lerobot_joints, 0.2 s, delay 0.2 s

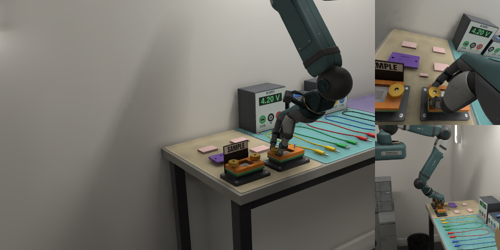R joints 0 92 121 -77 37, 382 31 52, 20 36 -91, 87 -49 0, 6, tips 6 33 123, 17 63 126, 6 44 63. Torso joints 900. Camera -325 759 430, 80 -52 -29, -56 -82 -8
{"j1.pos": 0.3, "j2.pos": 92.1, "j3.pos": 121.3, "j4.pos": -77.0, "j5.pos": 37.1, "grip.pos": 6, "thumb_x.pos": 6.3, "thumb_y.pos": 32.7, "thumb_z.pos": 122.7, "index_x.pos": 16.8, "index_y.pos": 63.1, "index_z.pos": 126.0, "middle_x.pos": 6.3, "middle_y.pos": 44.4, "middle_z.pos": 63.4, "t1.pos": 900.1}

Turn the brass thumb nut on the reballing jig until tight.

{"j1.pos": 1.4, "j2.pos": 95.1, "j3.pos": 120.3, "j4.pos": -81.9, "j5.pos": 44.1, "grip.pos": 0, "thumb_x.pos": 26.3, "thumb_y.pos": 70.7, "thumb_z.pos": 103.7, "index_x.pos": 23.5, "index_y.pos": 24.0, "index_z.pos": 103.8, "middle_x.pos": 6.3, "middle_y.pos": 44.6, "middle_z.pos": 63.2, "t1.pos": 899.9}
